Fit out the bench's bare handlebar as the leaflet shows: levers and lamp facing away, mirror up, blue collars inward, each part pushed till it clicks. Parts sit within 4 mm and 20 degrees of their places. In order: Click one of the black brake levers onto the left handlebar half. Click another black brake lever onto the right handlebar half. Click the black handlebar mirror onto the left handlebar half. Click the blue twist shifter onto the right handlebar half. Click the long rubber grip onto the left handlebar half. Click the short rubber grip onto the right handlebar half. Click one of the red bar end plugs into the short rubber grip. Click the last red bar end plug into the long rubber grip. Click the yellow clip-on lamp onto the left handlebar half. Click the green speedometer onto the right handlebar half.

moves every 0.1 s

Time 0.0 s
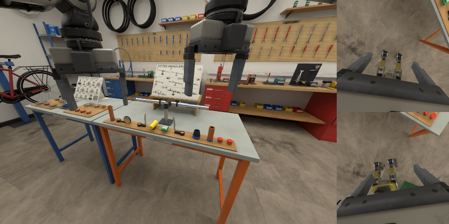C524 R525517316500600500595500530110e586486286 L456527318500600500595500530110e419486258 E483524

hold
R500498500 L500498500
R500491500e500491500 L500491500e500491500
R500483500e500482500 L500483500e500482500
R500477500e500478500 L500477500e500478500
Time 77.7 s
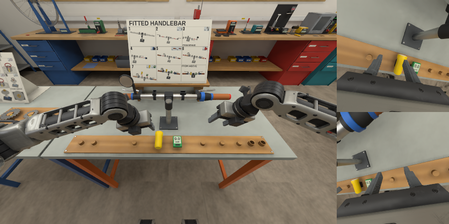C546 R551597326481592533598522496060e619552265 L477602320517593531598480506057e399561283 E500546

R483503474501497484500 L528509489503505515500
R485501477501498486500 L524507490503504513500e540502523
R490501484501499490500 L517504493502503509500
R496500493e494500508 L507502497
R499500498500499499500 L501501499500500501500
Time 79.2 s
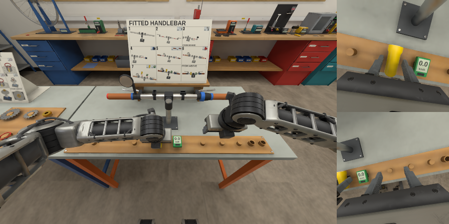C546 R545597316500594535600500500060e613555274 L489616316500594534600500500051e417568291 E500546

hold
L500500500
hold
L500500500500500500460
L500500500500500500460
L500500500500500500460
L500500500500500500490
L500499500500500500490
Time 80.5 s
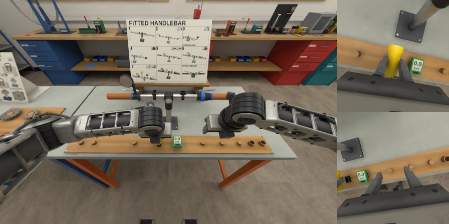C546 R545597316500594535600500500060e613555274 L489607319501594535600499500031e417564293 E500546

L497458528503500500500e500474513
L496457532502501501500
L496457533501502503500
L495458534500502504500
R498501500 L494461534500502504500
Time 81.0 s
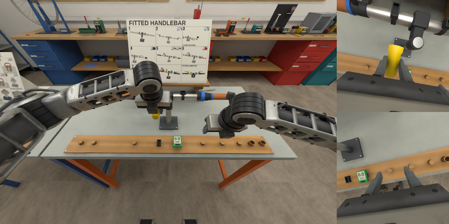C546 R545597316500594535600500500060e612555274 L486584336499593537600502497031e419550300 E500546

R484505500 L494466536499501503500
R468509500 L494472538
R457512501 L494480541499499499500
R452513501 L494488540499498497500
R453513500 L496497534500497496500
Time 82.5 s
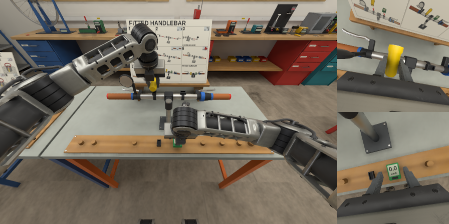C546 R510609316500594535600500500056e581569291 L482574364500594534600500500031e426542304 E500546

R501519500 L501507499
R500516500 L500508500
R500512500 L499509500
R500508500 L500509500e498501499
L500507500
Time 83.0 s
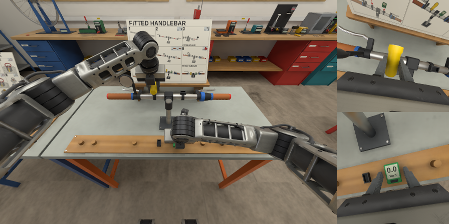C546 R510617316500594535600500500056e581572289 L482578364500594535600500501031e426544303 E500546

R500502500
hold
hold
L501507500
L501511500
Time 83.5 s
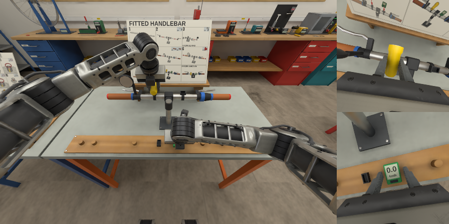C546 R510617316500594535600500500056e581572289 L482579364500594535600500501031e425544304 E500546

L501516500499501500500
R500500501499500500500 L500520500
L501520500
L501519500
L501513500
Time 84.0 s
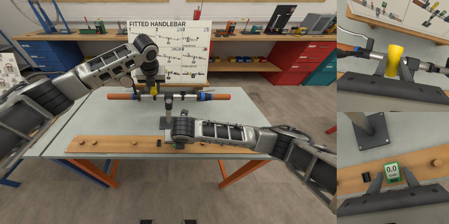C546 R510617316500594534600500500056e581572290 L482579364500593536600500501031e425544304 E500546

R501501502 L501507500
L501502500
R500500501 L501497500
L501496500
hold
hold
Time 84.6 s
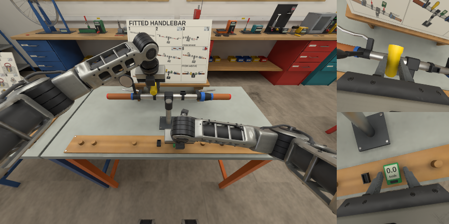C546 R510617316500594534600500500056e581572289 L482579363500594535600500501031e425544303 E500546

R500500500500500500460 L501496500499501500540
R500500500500500500460 L501496500499501500540
R500500500500500500460 L500499499499500500535
hold
hold
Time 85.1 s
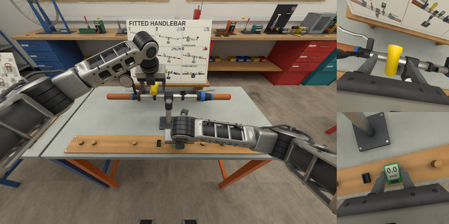C546 R510617316500594534600500500039e581572289 L482578364500594535600500501080e426543303 E500546

L500500500
R501496500 L500496499
R501488500 L500489496
R502477505 L499481492
R502467513500499501500 L496476488
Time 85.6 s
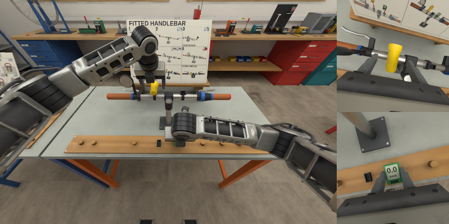C546 R510612317500594534600500500039e581570290 L482573362500594535600500501080e425542304 E500546

R504460522 L488479482
R505457529500498500500e503476514 L475488475
R505458533500498500500e501473515 L466495470e461501485
R505460536501498501500 L463498468
R506461539 L463500468
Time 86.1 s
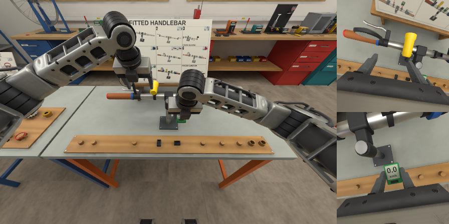C546 R513589333497594534600502503039e582557297 L469566348500594535600500500080e409540297 E500546

R506463540 L463500468
R505467540 L463500469
R506470540 L463500470
R507477540501501500500 L465500471
R507486539501503499500 L468500473
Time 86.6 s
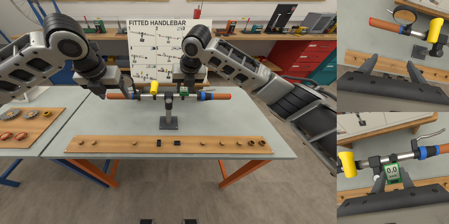C546 R516572355497594534600502503039e577546303 L449566331500594535600500501080e389541282 E500546

R506498531501503498500 L473500477
R503508517 L480500483499501500500
R501511506500501500500 L488500489
R501507501500501500500 L495500495
R500502500
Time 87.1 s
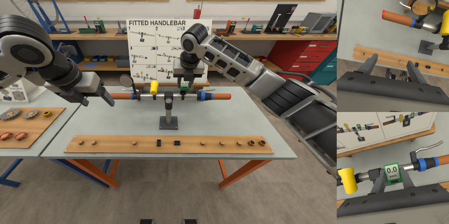C546 R518574364500594534600500500039e573545304 L440566323500594534600500499080e381540271 E500546

hold
hold
R499503500
R498505500
R498507500
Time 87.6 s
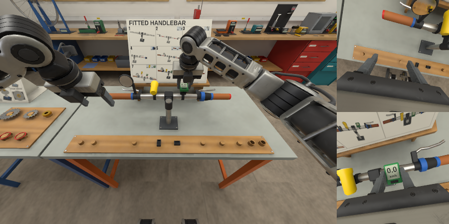C546 R517575364500594535600500500039e573545304 L440566323500594534600500500080e381540271 E500546

R500508500
R500510500
R500510500
R500506500
hold
hold
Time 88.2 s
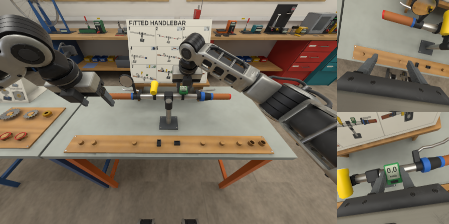C546 R517579364500594535600500500039e573547304 L440566323500594534600500500080e381540271 E500546

R500506500499500500500e501499500
R500511500
R500516500
R500519500
R500519500
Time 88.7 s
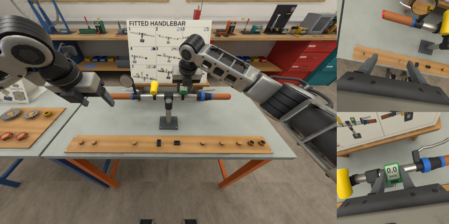C546 R517579364500593536600500500039e573547304 L440566323500594534600500500080e381540272 E500546

R500518500
R500513500
R500507500
R500502500
R500497500 L500500501
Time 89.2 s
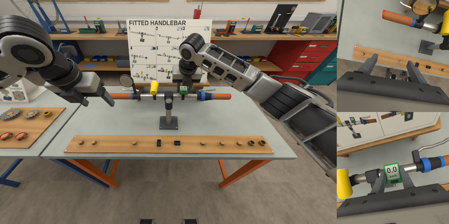C546 R517579364500594535600500500039e573547304 L440566323500594534600500500080e381540271 E500546

R500496500
hold
hold
R500496500499499500540
R500496500499499500540
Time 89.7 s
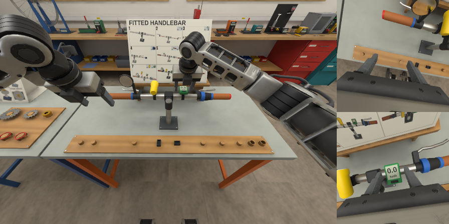C546 R517578364500594535600500500075e573546304 L440566323500594534600500500080e381540271 E500546

R500500499499500500520
hold
R500496497
R500487494
R504480489
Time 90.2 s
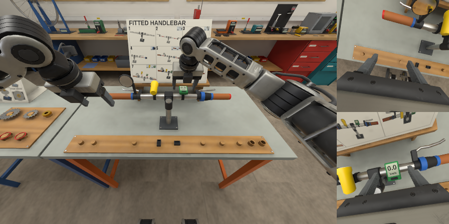C546 R517574362500594534600500500080e573545304 L440566323500594534600500500080e381540271 E500546

R512478481
R524482474
R534490468e541495485
R540496465e548492479
R541498464e548494474
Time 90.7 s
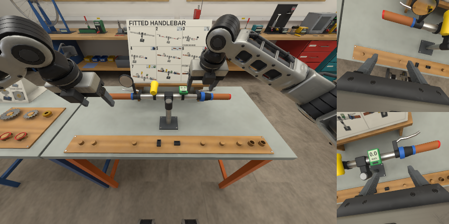C546 R533568346500594535600500500080e590542298 L440566323500594534600500500080e381540271 E500546

R541499464e545491471
R540498464e545491466
R539498466e540494464
R536499468
R531499472
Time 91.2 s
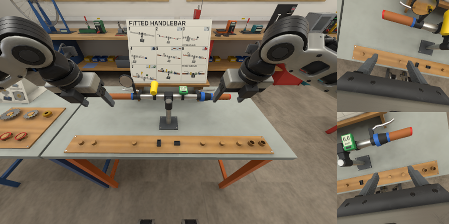C546 R554566328500594535600500500080e613539280 L440566323500594534600500500080e381540271 E500546

R525499478
R517500485
R508500493
hold
hold
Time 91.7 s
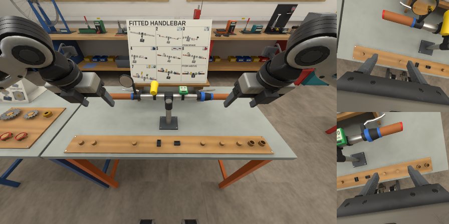C546 R560566323500594534600500500080e620538270 L440566323500594534600500500080e381540271 E500546

hold
hold
hold
hold
hold
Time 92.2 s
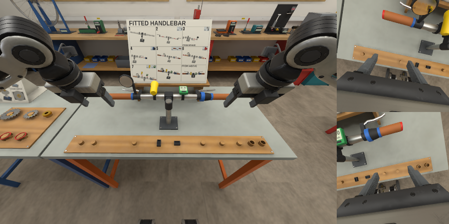C546 R560566323500594534600500500080e619538270 L440566323500594534600500500080e381540271 E500546

done
